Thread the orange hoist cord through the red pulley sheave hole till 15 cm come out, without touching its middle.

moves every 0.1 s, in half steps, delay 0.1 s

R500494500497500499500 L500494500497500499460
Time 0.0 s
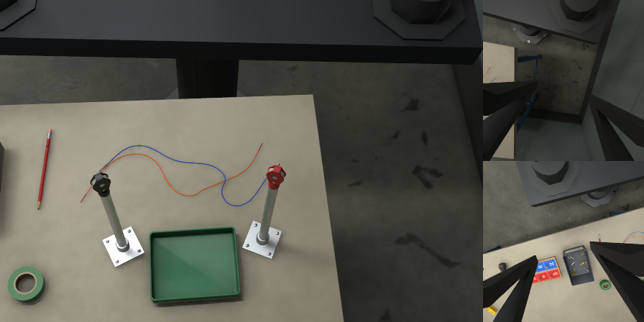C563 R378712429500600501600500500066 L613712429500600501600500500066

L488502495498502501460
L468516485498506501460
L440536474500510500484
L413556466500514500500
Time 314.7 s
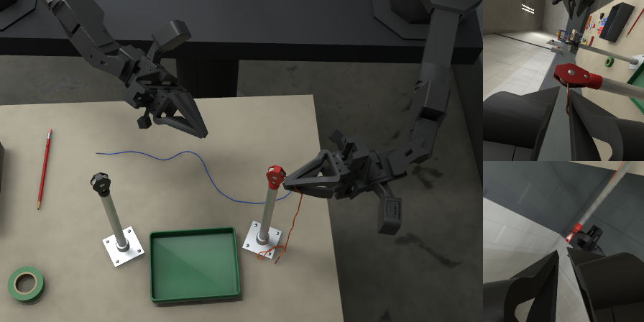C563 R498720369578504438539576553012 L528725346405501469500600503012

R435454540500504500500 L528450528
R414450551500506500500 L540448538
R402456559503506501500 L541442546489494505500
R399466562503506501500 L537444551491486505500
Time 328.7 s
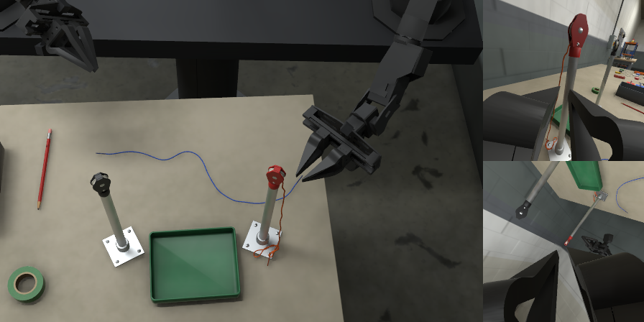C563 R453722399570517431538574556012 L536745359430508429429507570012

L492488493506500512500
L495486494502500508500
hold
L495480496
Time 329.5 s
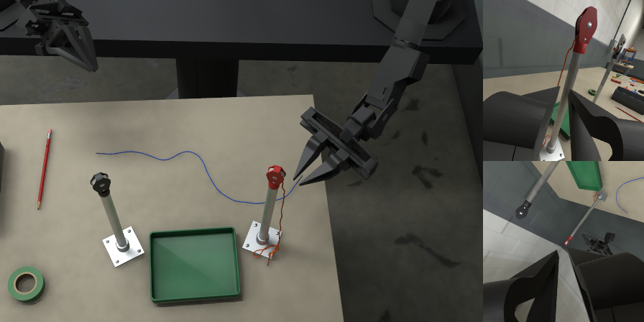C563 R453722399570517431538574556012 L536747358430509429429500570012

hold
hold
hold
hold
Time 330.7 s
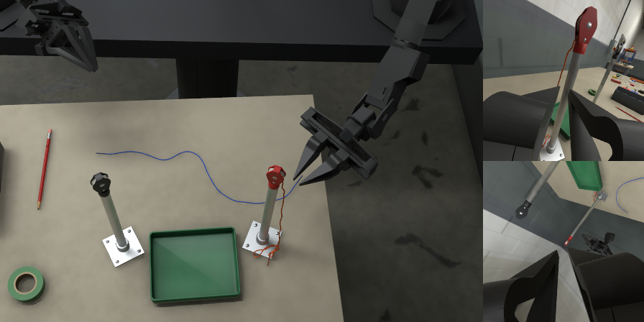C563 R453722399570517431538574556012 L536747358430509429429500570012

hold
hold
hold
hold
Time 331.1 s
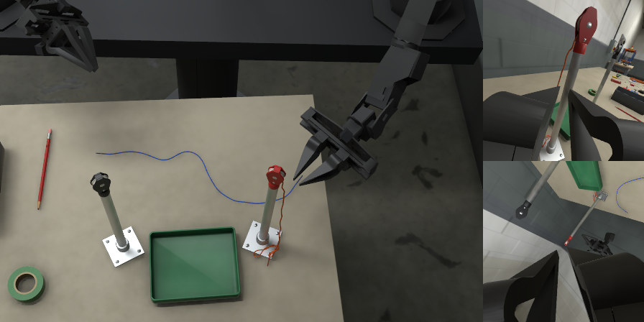C563 R453722399570517431538574556012 L536747358430509429429500570012

hold
hold
hold
hold
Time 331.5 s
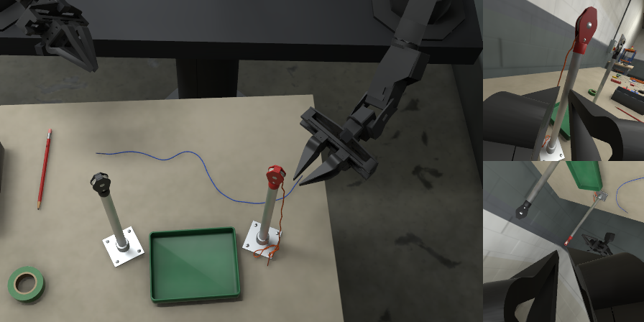C563 R453722399570517431538574556012 L536747358430509429429500570012

hold
hold
hold
hold
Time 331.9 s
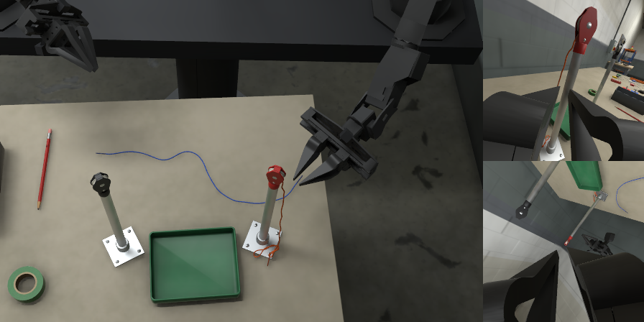C563 R453722399570517431538574556012 L535747358430509429429500570012

hold
hold
hold
hold
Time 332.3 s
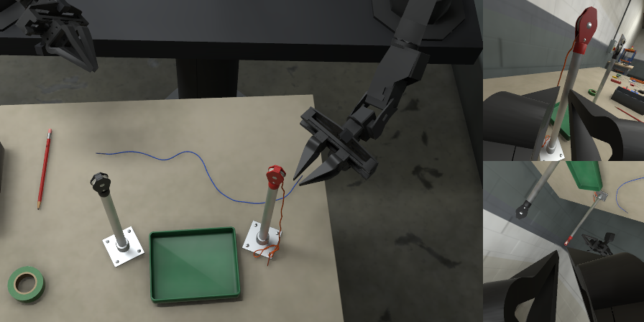C563 R453722399570517431538574556012 L535747358430509429429500570012

hold
hold
hold
hold
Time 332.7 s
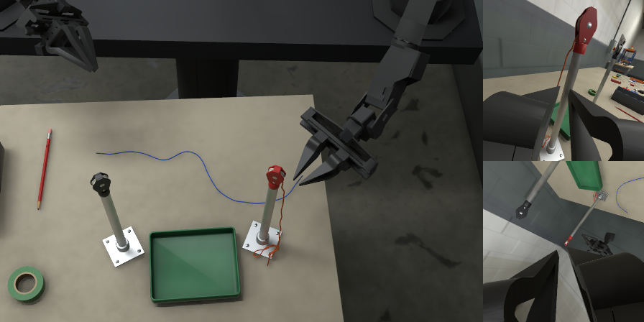C563 R453722400570517431538574556012 L535747358430509429429500570012

hold
hold
hold
L492478493496502502500
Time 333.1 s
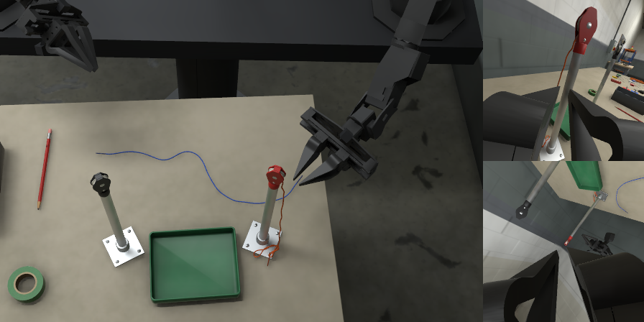C563 R453722400570517431538574556012 L535747358430509429429500570012

L487476488496502500500
L483472480
L478470475496502500500
L477470472
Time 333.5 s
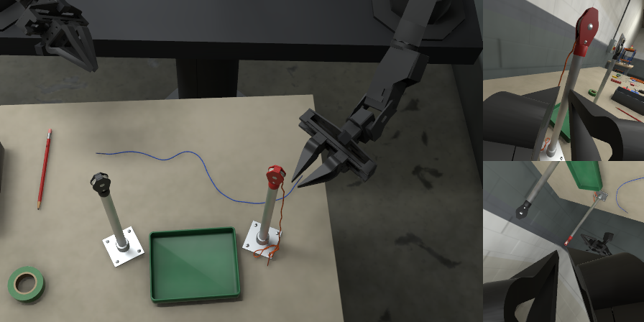C563 R453722400570517431538574556012 L534745356430509430429501571012

L474470471
L474472471
L473472473
L473476478496502502500
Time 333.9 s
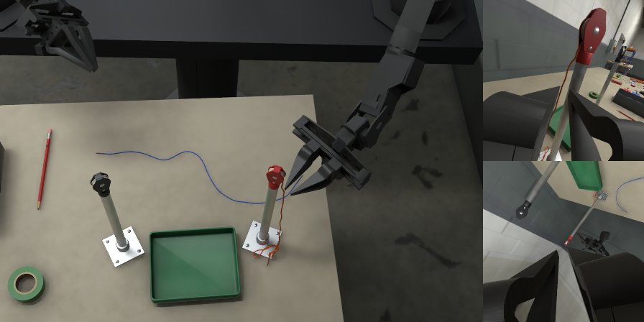C563 R453722400570517431538574556012 L531744352429509430430501571012

L477476480
L481478485
L486478489
hold
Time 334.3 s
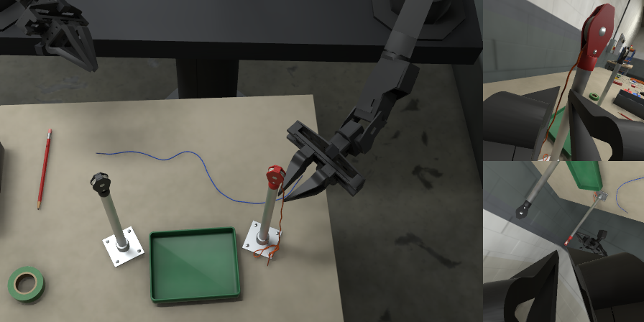C563 R453722400570517431538574556012 L528744349429509430430501571012

hold
hold
hold
hold
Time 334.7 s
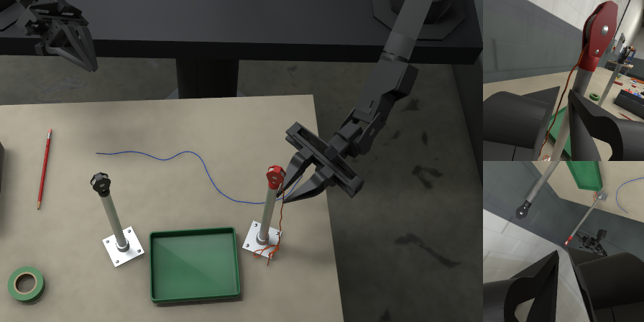C563 R453722400570517431538574556012 L528744349429509430430501571012

hold
hold
hold
hold
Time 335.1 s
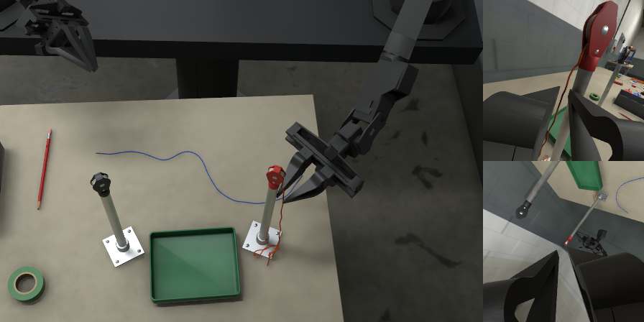C563 R453722400570517431538574556012 L528744349429509430430501571012

hold
hold
hold
hold
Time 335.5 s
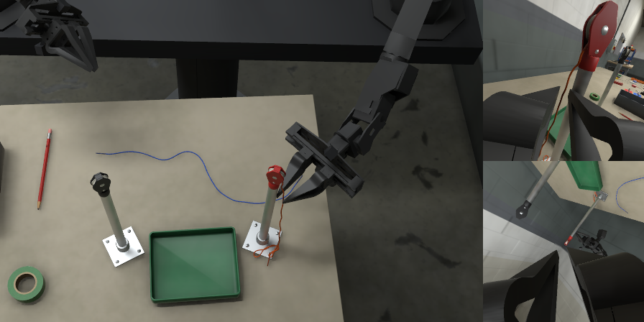C563 R453722400570517431538574556012 L528744349429509430430501571012

hold
hold
hold
hold
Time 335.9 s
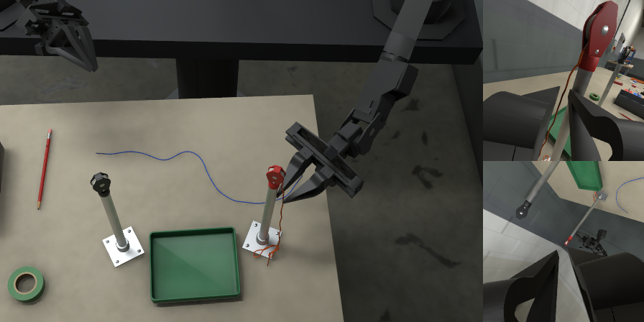C563 R453722400570517431538574556012 L528744349429509430430501571012

hold
hold
L491478500495502503496
hold
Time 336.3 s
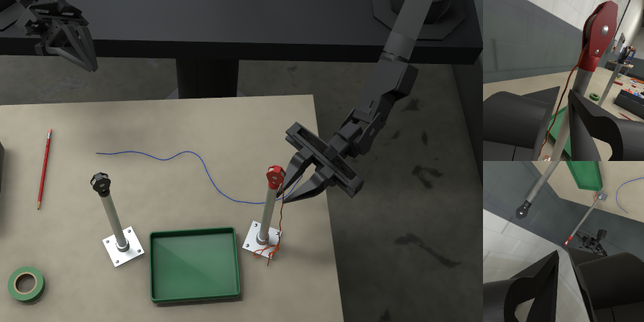C563 R453722400570517431538574556012 L528744349429509430430501571006

hold
hold
hold
hold
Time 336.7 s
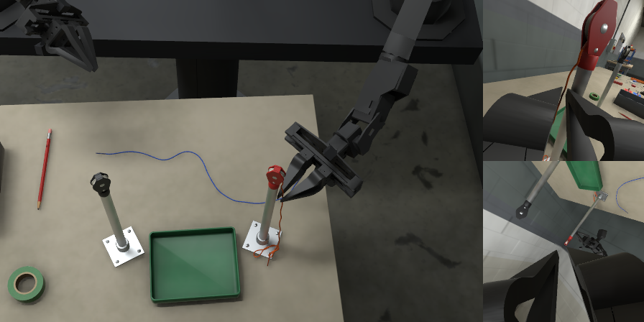C563 R453722400570517431538574556012 L528744349429509430430501571006

hold
L495476498495500503503
L495476498495500503503
L495478498496500505503
